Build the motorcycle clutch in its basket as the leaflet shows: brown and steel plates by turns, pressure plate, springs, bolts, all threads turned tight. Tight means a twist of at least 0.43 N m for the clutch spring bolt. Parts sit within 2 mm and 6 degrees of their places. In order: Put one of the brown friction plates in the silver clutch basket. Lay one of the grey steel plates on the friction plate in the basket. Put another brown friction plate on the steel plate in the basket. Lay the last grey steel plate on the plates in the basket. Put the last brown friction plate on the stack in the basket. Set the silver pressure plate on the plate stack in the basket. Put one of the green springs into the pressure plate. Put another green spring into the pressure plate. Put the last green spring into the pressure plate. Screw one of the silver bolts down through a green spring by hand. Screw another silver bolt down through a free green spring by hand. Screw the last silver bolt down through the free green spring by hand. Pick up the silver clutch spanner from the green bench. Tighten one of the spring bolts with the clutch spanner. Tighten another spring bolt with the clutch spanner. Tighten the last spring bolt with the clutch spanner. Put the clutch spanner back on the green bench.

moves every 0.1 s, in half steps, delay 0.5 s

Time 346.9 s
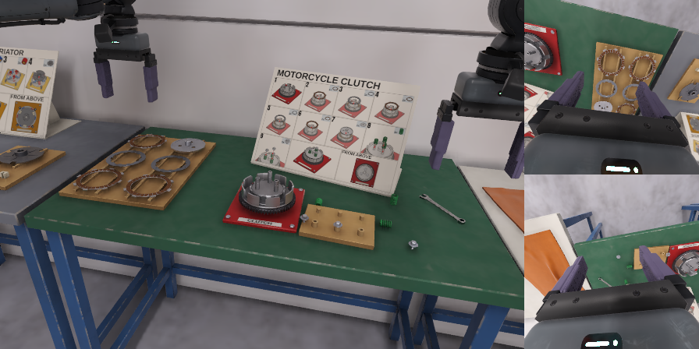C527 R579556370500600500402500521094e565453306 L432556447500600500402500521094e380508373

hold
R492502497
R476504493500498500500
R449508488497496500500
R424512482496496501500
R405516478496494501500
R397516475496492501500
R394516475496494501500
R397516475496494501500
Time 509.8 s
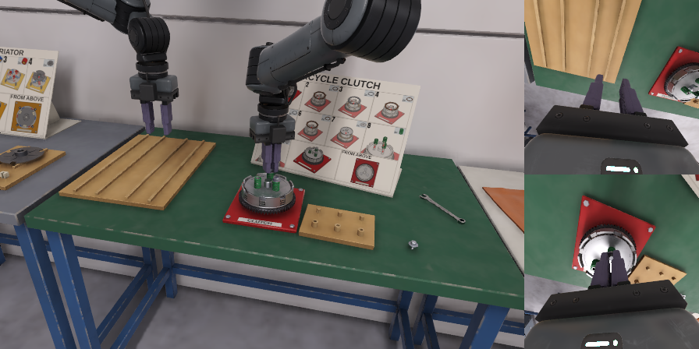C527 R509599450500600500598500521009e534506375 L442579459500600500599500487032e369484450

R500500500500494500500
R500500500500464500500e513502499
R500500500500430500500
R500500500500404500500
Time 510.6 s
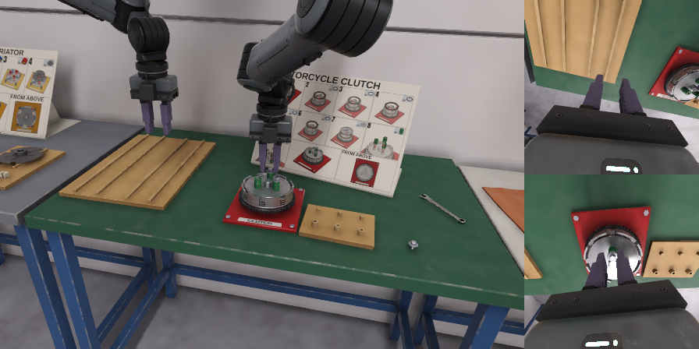C527 R509599450500600500600500498021e525504375 L442579459500600500599500487032e369484450

R500500500500388503500
R501498501500388500500
R497500500500386500500
R499500501499386501500
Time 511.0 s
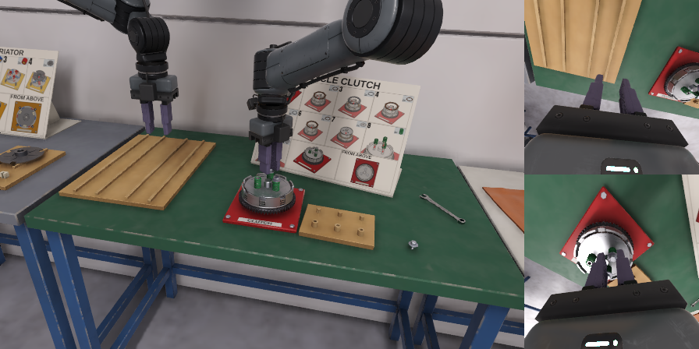C527 R509599450501600500569500573021e541508376 L442579459500600500599500487032e369484450

R500500500499386501500
R499500501499386501500e541500539
R499500501499392501500
R501498501499418501500
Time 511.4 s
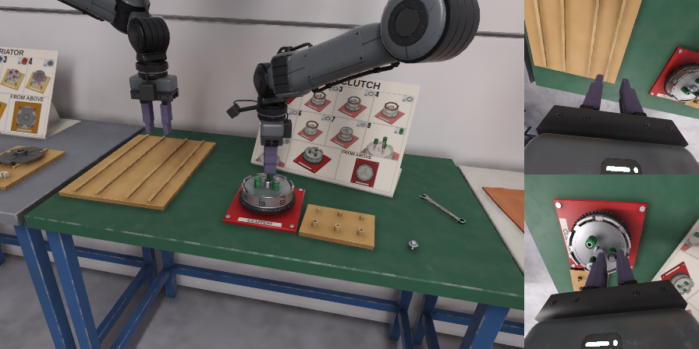C527 R509598449501600500488500599021e555508381 L442579459500600500599500487032e369484450

R500500500499446501479
R500500500500474500500
R500500500500492500500
hold
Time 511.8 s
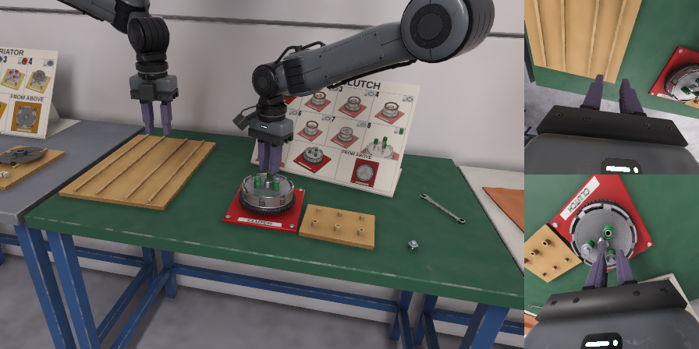C527 R509599450501600500416501554021e565508388 L442579459500600500599500487032e369484450

hold
hold
hold
hold
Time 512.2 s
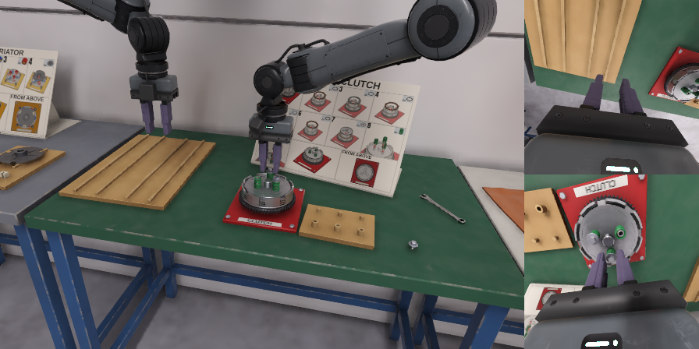C527 R509598449501600500402501521021e569508394 L442579459500600500599500487032e369484450

R497500500500538500500
R497500500500576500500
R497500500501598501500e471502464
R499500501501610501500
R499500501500614503500
R500500500500616503500
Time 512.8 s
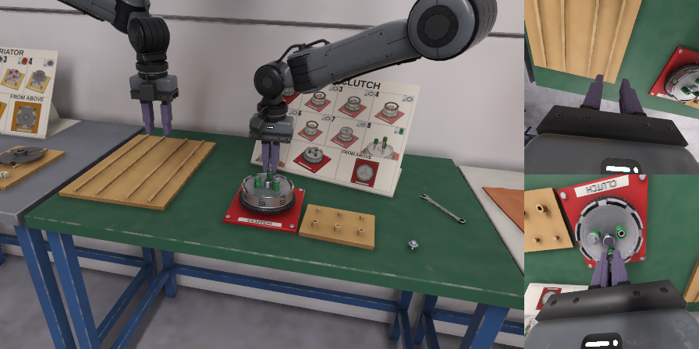C527 R509598449501600500402501521009e569508393 L442579459500600500599500487032e369484450

R500500500500616500500e454500470
R499500499500616500500
R500500497500616500500
R500500497499616501500e438494480
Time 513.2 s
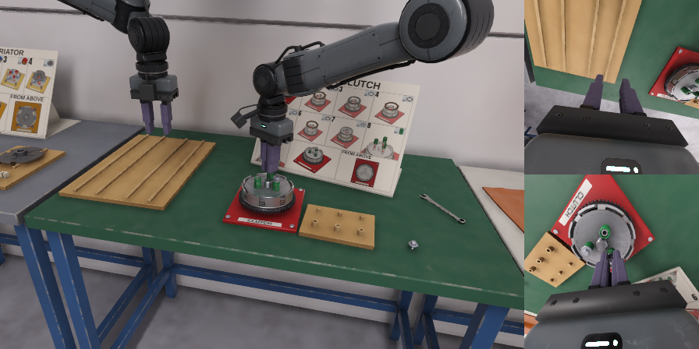C527 R509598450501600500439500579009e563508386 L442579459500600500599500487032e369484450

R500500497499616501500
R499502496500616500500
R499502496500614500500e417486489
R497502494499604501500
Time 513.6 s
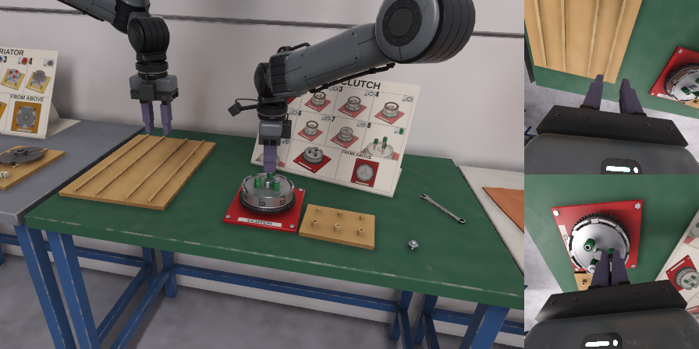C527 R509598450500600500521500598009e552508379 L442579459500600500599500487032e369484450

R497502494499568501500
R497502494499530501500
hold
hold
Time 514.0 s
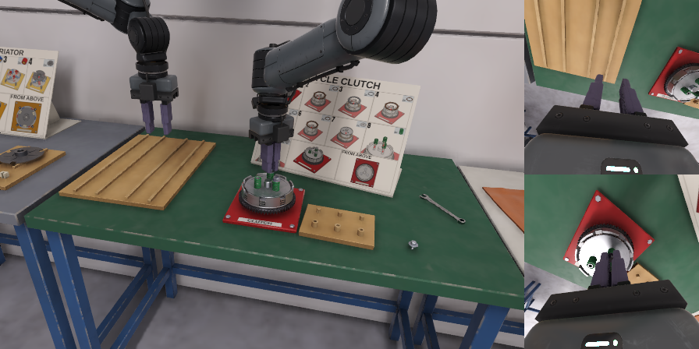C527 R509598450500600501589499546009e537507375 L442579459500600500599500487032e369484450

R497502494499502501515
hold
hold
R497500497
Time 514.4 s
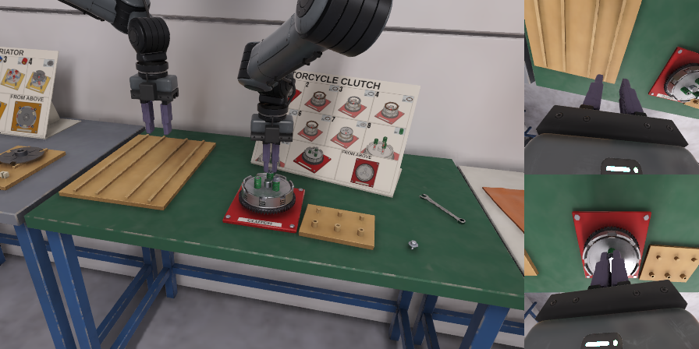C527 R509599450500600501600500496009e525504375 L442579459500600500599500487032e369484450

R499496501
R500488500e513504499
R504482499500496500506e517504494
R518486490500486500500e514498486
